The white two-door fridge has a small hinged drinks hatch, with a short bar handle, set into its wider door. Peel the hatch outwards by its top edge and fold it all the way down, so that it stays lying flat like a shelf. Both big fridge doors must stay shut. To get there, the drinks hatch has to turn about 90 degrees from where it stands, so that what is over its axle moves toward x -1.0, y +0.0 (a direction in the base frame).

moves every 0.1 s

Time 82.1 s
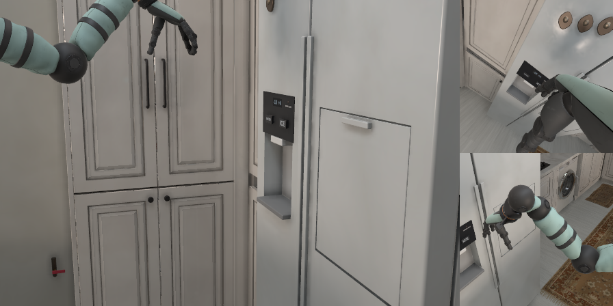C511 R456501620500600500595500531096t515488623i526605624m505606625r484606622l460602603e399509567

hold
B502497500
B507488500
B515477500
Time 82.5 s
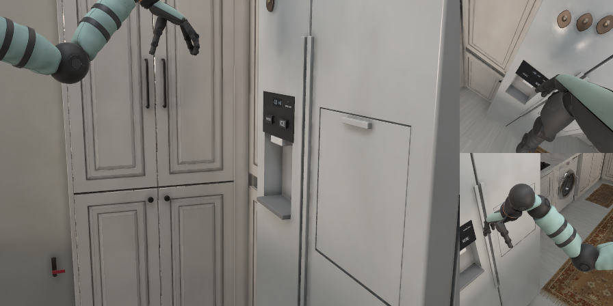C511 R458501619500600500595500531096t515488623i526605624m505606625r484606622l460602603e401509565

B522467500
B527458501
B530452501
B532449500
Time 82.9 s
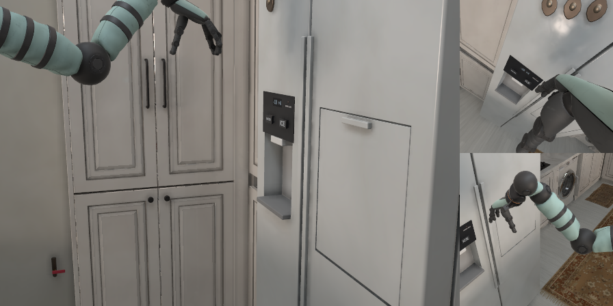C511 R474501606500600500595500531096t515488623i526605624m505606625r484606622l460602603e417509552

B533448500
B531451501
B528456501
B523463500
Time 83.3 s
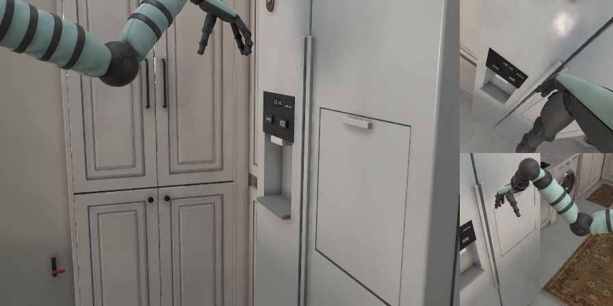C511 R496501588500600500595500531096t515488623i526605624m505606625r484606622l460602603e436509536

B518472500
B511483500
hold
hold
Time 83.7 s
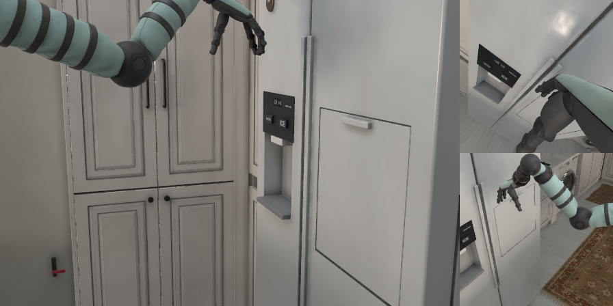C511 R501501584500600500595500531096t515488623i526605624m505606625r484606622l460602603e444509529

hold
hold
hold
R500501500
R500506500e500506500
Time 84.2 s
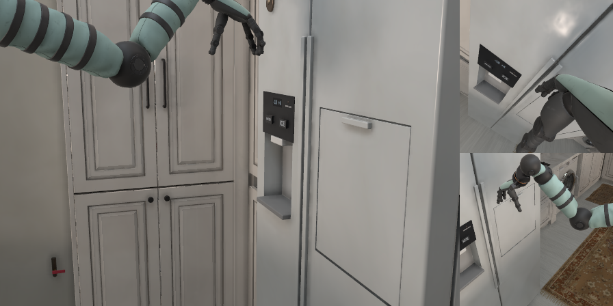C511 R501501584500600500595500531096t515488623i526605624m505606625r484606622l460602603e444509530

R500514500e500514500
R500521500e500520500
R500524500e499523499
R500524500e499523499
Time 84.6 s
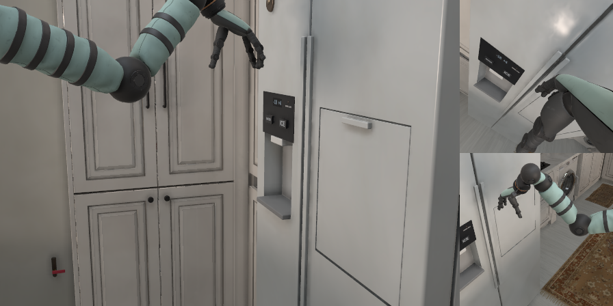C511 R501511584500600500595500531096t515488623i526605624m505606625r484606622l460602603e444517529

R500521500e500521500
R500515500e501517501
hold
hold
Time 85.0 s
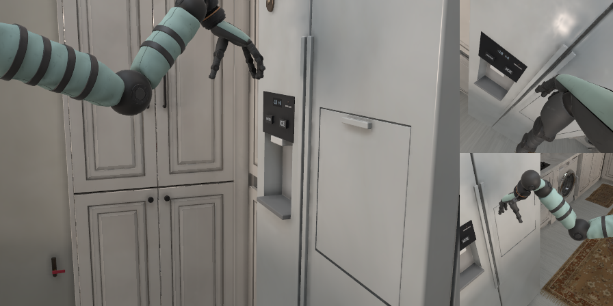C511 R501516584500600500595500531096t515488623i526605624m505606625r484606622l460602603e444524530

hold
hold
hold
R504504491500494499500t500502501i500499501m500498500r500498500l500499501
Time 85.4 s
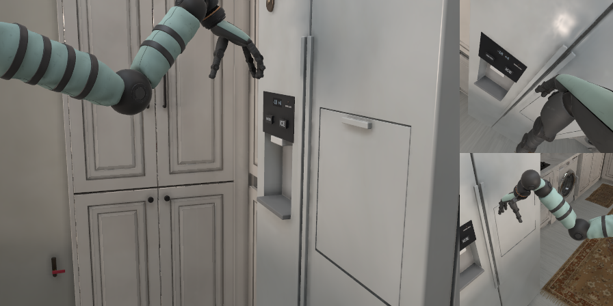C511 R501516584500600500595500531096t515488623i526605624m505606625r484606622l460602603e444524530

R508508482501489497500t500505501i500495501m500495500r500495500l501496502
R512513474503487494500t500508501i499492501m500492500r501492500l501494503
R513514471505487490500t500510501i499491500m500490500r501490500l502493503
R515516467507490487500t500510500i499494499m500489500r501489500l501494503
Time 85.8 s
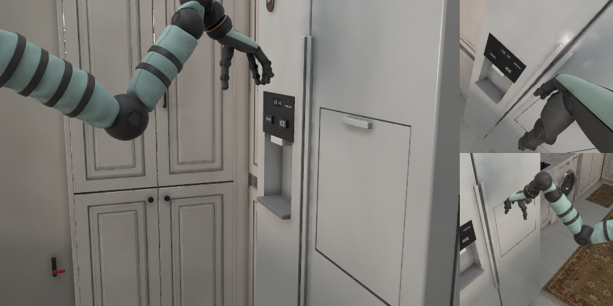C511 R507521572511599507586487549082t515498625i525594627m505597625r485596622l462595607e443536521

R515515467508494485500t500511500m500489500r501489500l501494502
R515515468508498484500t500511500i500496499m500489500r501489500l501494502
R515515471509501483500t500511500i499493499m500489500r501489500l502492502
R516515472509504483500t500511500i499491500m500489500r501489500l502491501
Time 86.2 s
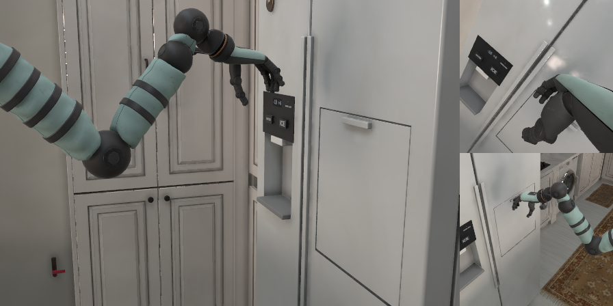C511 R515527560534592521579460547059t515511625i524587625m505583625r486582622l464587609e436554508

R516514473509505483500t500510500i499490500m500489500r501489500l502490500
R517513474509505483500t500509500i499489500m500495500r500495500l502490500
R517514476508505484500t500502500i499490500m500495500r500495500l501496500
R518514477508505483500t500502500i500495500m500497500r500498500l501495500
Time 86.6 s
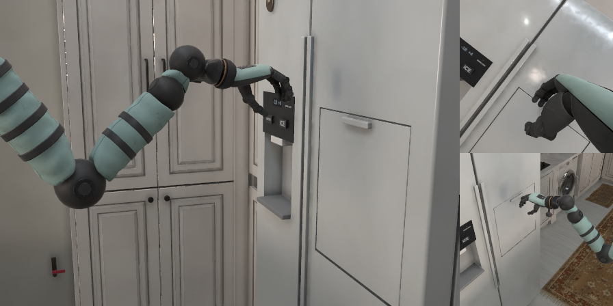C511 R524532549557577529569436535040t515519625i523574626m505574625r487574622l466576609e425566496

R519513479508505483500t500501500m500499500
R520514480507505483500t501512498i500495499m500497499
R522513482507505482500t500502500i500499500m500499500
R523513483507504482500t500506499i500496500m500497500
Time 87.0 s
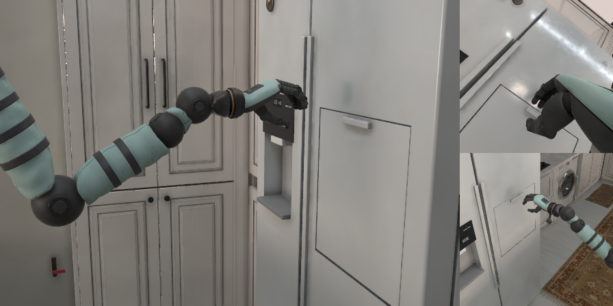C511 R534537541577556532552417522031t516525624i523571625m505572625r487573622l466573609e416572488

R524512485507504482500t499495500i500501500m500501500
R526511487507504482500t499496500i500501500m500501500
R527510490506503482500
R530508493506502481500
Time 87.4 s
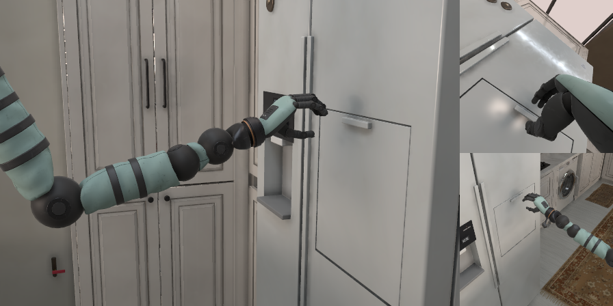C511 R546541535590530532528405511036t515521624i523572625m505572625r487573622l466573609e417572486

R530508497506502481500
R528506500506502483500
R525504502505501485500
R519502503503500489500
